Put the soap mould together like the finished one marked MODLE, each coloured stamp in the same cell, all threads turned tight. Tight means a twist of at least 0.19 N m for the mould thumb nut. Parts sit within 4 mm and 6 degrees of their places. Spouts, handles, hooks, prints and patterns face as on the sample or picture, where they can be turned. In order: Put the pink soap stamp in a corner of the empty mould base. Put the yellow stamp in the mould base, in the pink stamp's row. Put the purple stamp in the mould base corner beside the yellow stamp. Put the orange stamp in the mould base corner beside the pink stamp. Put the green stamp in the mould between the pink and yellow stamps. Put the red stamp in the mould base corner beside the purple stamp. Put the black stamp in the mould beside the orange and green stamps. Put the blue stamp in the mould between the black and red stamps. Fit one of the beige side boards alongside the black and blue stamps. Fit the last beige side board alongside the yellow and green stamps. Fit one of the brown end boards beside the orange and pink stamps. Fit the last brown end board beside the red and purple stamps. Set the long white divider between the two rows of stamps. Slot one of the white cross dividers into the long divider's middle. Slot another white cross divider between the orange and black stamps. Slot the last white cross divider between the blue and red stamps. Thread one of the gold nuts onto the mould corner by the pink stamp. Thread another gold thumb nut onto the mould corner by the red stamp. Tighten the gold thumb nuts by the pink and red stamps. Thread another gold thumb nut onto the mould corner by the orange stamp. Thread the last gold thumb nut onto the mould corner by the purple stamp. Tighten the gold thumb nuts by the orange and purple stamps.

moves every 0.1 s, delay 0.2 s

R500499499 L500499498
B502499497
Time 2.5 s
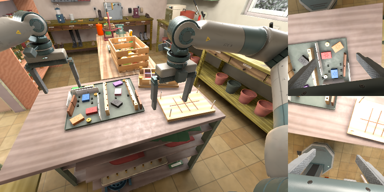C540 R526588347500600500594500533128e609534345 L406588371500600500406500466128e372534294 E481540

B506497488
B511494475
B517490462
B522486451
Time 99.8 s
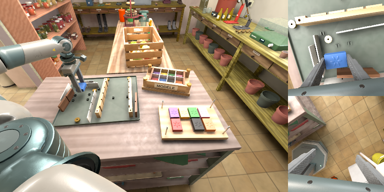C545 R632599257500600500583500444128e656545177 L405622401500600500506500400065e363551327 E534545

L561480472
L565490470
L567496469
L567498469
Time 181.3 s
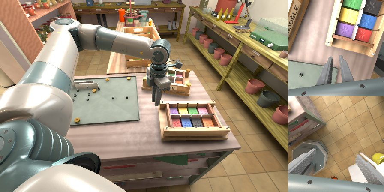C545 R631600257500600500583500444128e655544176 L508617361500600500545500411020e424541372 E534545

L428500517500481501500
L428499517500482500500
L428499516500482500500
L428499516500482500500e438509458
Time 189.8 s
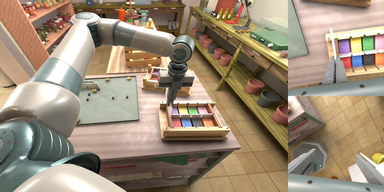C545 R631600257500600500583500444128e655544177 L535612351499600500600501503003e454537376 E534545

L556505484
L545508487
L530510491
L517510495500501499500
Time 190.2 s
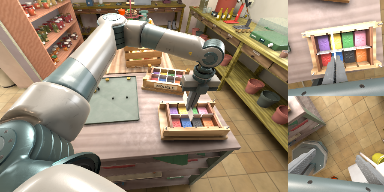C545 R631600257500600500583500444128e655544177 L556614345499600500600501502003e475538373 E534545

hold
L501503499
hold
hold
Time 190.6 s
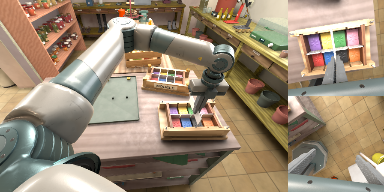C545 R631600257500600500583500444128e655544177 L559616344500600500600500501003e480540372 E534545

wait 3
L497499500
hold
L497499500
hold
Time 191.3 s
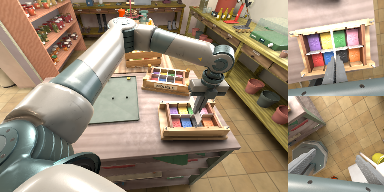C545 R631600257500600500583500444128e655544177 L559616344500600500600500501003e479540372 E534545

hold
L498504500
L497509500
L497512500
L498512500
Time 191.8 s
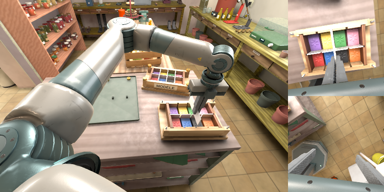C545 R631600257500600500583500444128e655544177 L559617344500600500600500501003e479541373 E534545

L498511499
L498509499
hold
L499502500
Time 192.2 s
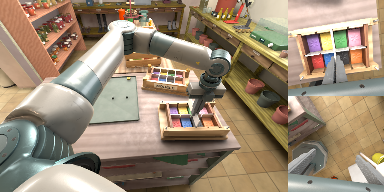C545 R631600257500600500583500444128e655544177 L558621344500600500600500501003e479544373 E534545

hold
hold
hold
L499503499
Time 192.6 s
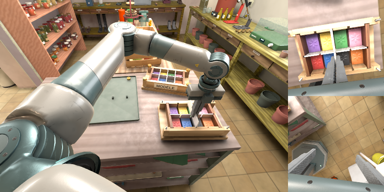C545 R631600257500600500583500444128e655544177 L558622344500600500600500501003e479544373 E534545

L498507499
L498511499e502506500
L498513500e502505500
L498512500
L499511500
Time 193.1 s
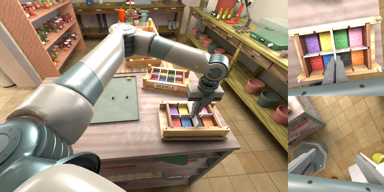C545 R631600257500600500583500444128e655544177 L558625344500600500600500501003e479545373 E534545

L499509500
L499507500
hold
hold
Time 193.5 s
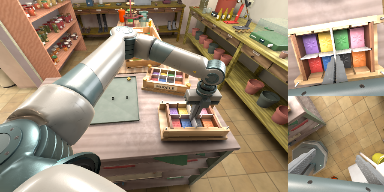C545 R631601257500600500583500444128e655544177 L558629344500600500600500501003e480548373 E534545

hold
hold
L498503499
L498506499
L498509499
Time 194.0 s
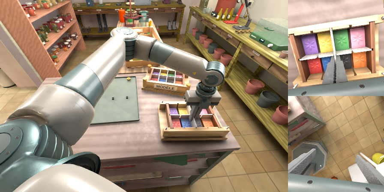C545 R631600257500600500583500444128e655544177 L558630344500600500600500501003e480548373 E534545

L499508500
L499506500
hold
hold
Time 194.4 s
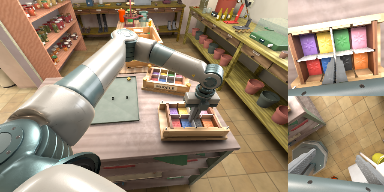C545 R631600257500600500583500444128e655544177 L558633344500600500600500501003e480550373 E534545

L499501500500500500510
hold
hold
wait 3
L498498499
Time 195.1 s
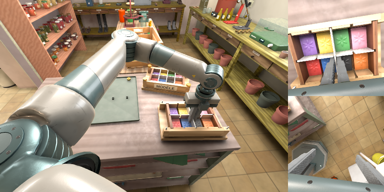C545 R631601257500600500583500444128e655544177 L558633344499600500600501501013e480550373 E534545

L498493499
L498485500
L499470500500501499500
L497457501500503499500
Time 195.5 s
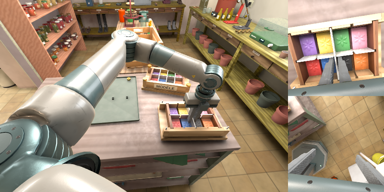C545 R631600257500600500583500444128e655544177 L558633344499600500600501501013e480549373 E534545

L484453507500505500500
L468458514500508500500
L451472522500512500500
L441486527500515500500
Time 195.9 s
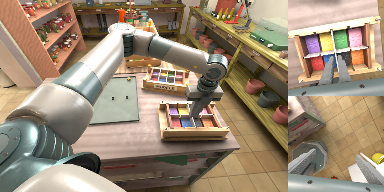C545 R631601257500600500583500444128e655544177 L556620345500600500600500498013e474542374 E534545

L436495530500517500500e433500506
L435498531500518501500e431501503
L436499530500518501500e432502499
L435499530500518501500e433503495
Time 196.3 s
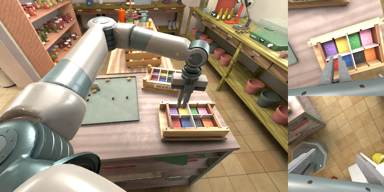C545 R631600257500600500583500444128e655544176 L535615355501600500598499478013e453541376 E534545

L435500530500518501500
L435499530500518500500
L435499530500518500500
L435500530500518500500
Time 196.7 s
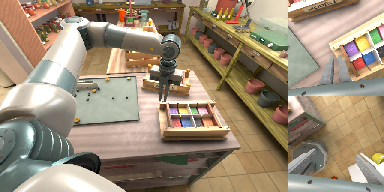C545 R631600257500600500583500444128e655544176 L514614365500600500591500459013e430541374 E534545

L436500530500518501500e441506480
L436500530500518501500e443504477
L436499530500518501500
L436499530500518500500
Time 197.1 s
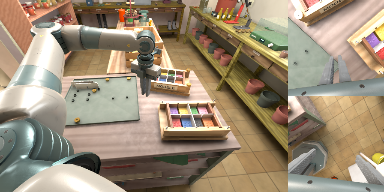C545 R631600257500600500583500444128e656544176 L496614374500600500582500443013e409544367 E534545

L436499530500518500500
L436499530501518500500
L436499530501518501500
L436499530501519501500e465505474
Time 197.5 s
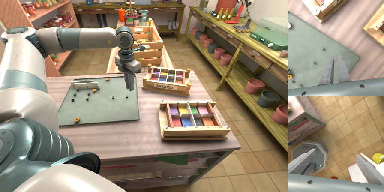C545 R631599257500600500583500444128e656544177 L475614384501600499569499427013e392546358 E534545

L436499530500519501500e469503475
L436500530500518500500
L436500530500518500500
L436499530501518500500
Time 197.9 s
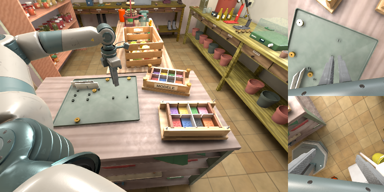C545 R631600257500600500583500444128e656544177 L454614394500600500552499415013e381548349 E534545

L436499530501518501500
L436499530501518501500
L436499530501518501500
L437501530501518501500
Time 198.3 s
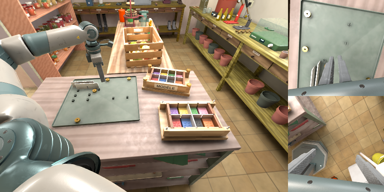C545 R632600257500600500583500444128e656544177 L431615406501600499531499405013e374550342 E534545

L442510527501516501500
L450521523501513501500
L466531515501509501500
L482534508501506500500
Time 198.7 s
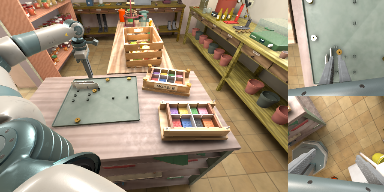C545 R632600257500600500583500444128e656544177 L413616414501600500515500401013e372551340 E534545

L494530502
L499521499500502500500
L500511499
hold
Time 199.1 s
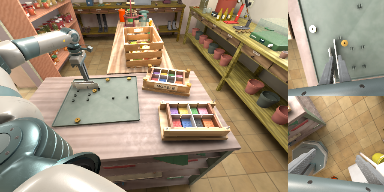C545 R632600257500600500583500444128e656544177 L407627417501600500508500400013e372552340 E534545

hold
hold
hold
hold
hold
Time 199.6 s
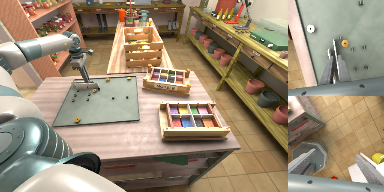C545 R632600257500600500583500444128e656544177 L407629418500600500507500400013e372552340 E534545

L502498498
hold
L502498498
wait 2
L502504499
L504510499
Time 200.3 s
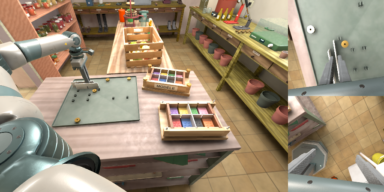C545 R632600257500600500583500444128e656544177 L407629417500600500507500400013e372552340 E534545

L504518498
L503523498
L501521498
L500516499
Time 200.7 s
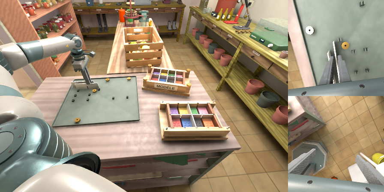C545 R632600257500600500583500444128e656544177 L408635417500600499507499400013e373553341 E534545

L500509499
hold
hold
L500499499500500500487
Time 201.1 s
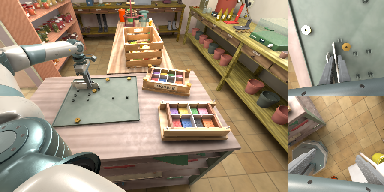C545 R632600257500600500583500444128e656544177 L408639417500600500507500400013e373554341 E534545

hold
hold
hold
hold
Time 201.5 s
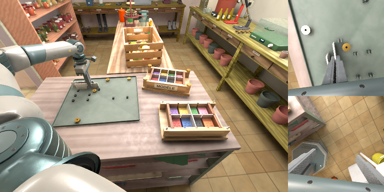C545 R632600257500600500583500444128e656544177 L408639417500600499507499400003e374554342 E534545

hold
L500492499
L500484499
L500468499
L501454498501499500500
L509444496501497500500
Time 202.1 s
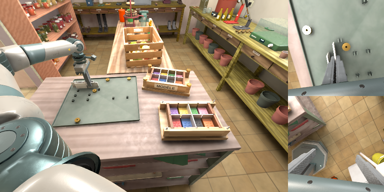C545 R632600257500600500583500444128e656544177 L408633417500600500507500400003e373553341 E534545

L520442491500494500500
L536452485499490501500
Re499500501 L550465479499487500500e509492510
L560479475500485500500e512493512
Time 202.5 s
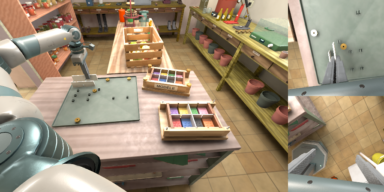C545 R632600257500600500583500444128e656544177 L414617415500600500513500401003e373551340 E534545

L565488473500484500500e515492515
L566494472500483500500
L567498472499483499500
L567499473499482499500
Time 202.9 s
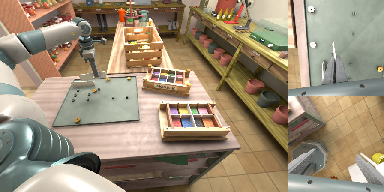C545 R632600257500600500583500444128e656544177 L434612407499600501530501405003e376549345 E534545

L567500473500482499500
L567499473500482499500
L567499472500483499500e534492526
L567499472500483499500
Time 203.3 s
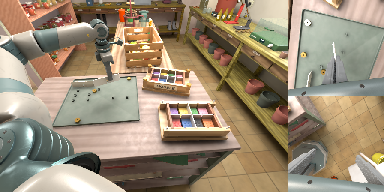C545 R631600257500600500583500444128e656544177 L456612399500600501549501413003e385547352 E534545

L567498473500482500500
L567499473500482500500
L567499473500482499500
L566499473500482499500e554493526
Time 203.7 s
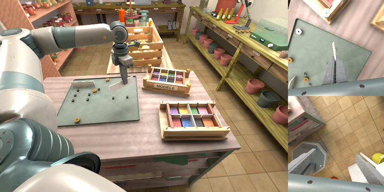C545 R631600257500600500583500444128e656544177 L478612390500600501565501424003e398545362 E534545

L566499472500482499500e556492524
L566499472500482499500e560490522
L566499472500482499500
L566499473500482499500
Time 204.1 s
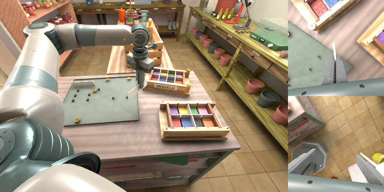C545 R631600257500600500583500444128e656544177 L500612382500600501579501439003e416542370 E534545

L566499473500482499500
L566499473500483499500
L566499473500483500500e571494507
L566499473500483500500
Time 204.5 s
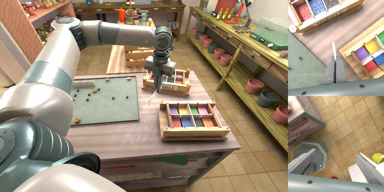C545 R631600257500600500583500444128e655544177 L525612372500600500591500459003e437540375 E534545

L566499474500482500500
L566499473500483499500
L566499474500483499500
L564500474501485499500
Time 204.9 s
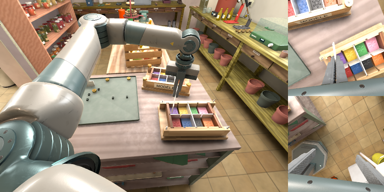C545 R631600257500600500583500444128e655544177 L544612365499600500597501476003e460538375 E534545

L561502475501485499500
L552505478501487499500
L541508483500489499500
L526510489500492499500
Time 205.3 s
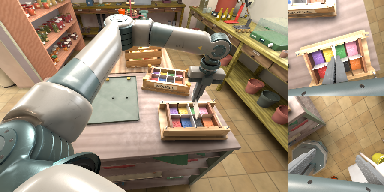C545 R631600257500600500583500444128e655544177 L565612357499600501600501493003e482538372 E534545

L514510494500494499500
hold
hold
L499500499
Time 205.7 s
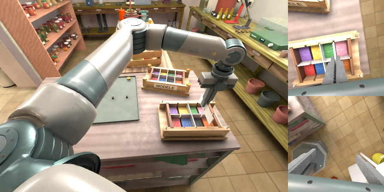C545 R631600257500600500583500444128e655544177 L572616354500600501600500501003e489541369 E534545

hold
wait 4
L497499500
L496499501e500498500
hold
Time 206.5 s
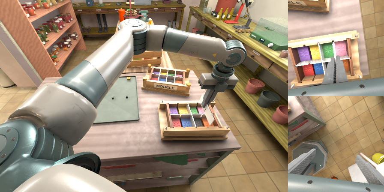C545 R631600257500600500583500444128e655544177 L572616354500600501600500501003e489541369 E534545

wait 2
L499499499
hold
L499501499
L498505499
L497510499
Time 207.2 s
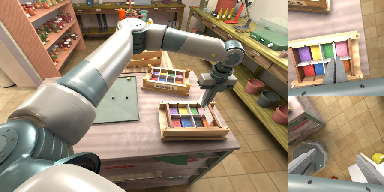C545 R631600257500600500583500444128e655544177 L572616354500600501600500501003e488540370 E534545

L497512499
L498511500
L498510500
L499507500
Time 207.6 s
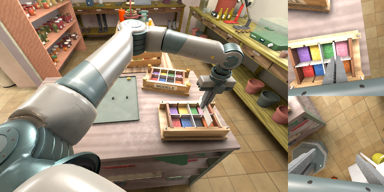C545 R631600257500600500583500444128e655544177 L571620354500600501600500501003e488542370 E534545

L498504499
hold
L498500499
hold
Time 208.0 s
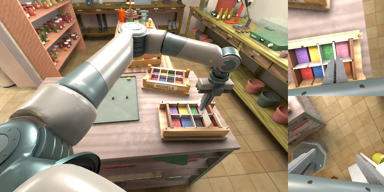C545 R631600257500600500583500444128e655544177 L571622354500600501600500501003e488544370 E534545

hold
L498505499
L498510499
L498516499
L498519499
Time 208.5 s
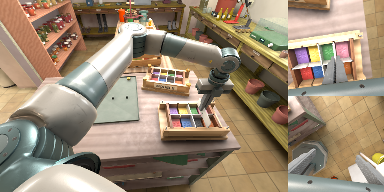C545 R631600257500600500583500444128e655544177 L571624354500600501600500501003e488544370 E534545

L498520499
L498518499
L498514499
L498511499
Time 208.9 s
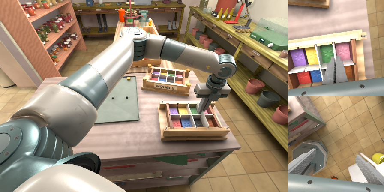C545 R631600257500600500583500444128e655544176 L571630354500600501600500501003e489548370 E534545

hold
hold
hold
L498501499500500500510
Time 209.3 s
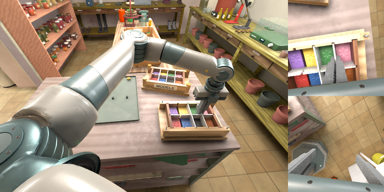C545 R631600257500600500583500444128e655544177 L571632354500600500600500501003e489550370 E534545

hold
L499500500
hold
L499498500
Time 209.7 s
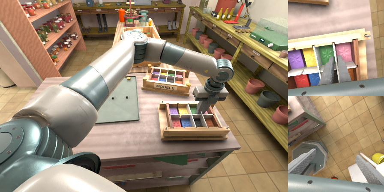C545 R631600257500600500583500444128e655544177 L571633354500600500600500501013e489550370 E534545

L499492500
L499484500
L499468500500501500500
L496456500500503500500
L481453506500506500500
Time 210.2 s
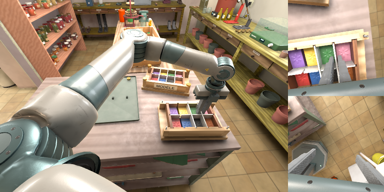C545 R631600257500600500583500444128e655544177 L571627354500600500600500501013e489548370 E534545

L463460513500508500500
L446474521500511500500e448484513
L436487525500514500500
L432495527500516500500
